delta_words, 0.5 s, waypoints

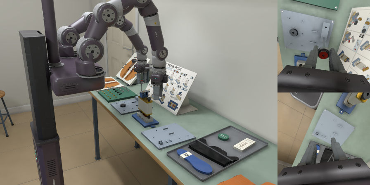R 101 488 1213, 0 100 0, 38 1 92, 42. L 24 574 1689, 0 100 0, 88 0 48, 33. Base. Camera 742, 0 36 93, 100 -1 0

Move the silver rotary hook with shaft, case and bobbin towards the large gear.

R right 0 L down 4 away 1 tipaway 0 open 24
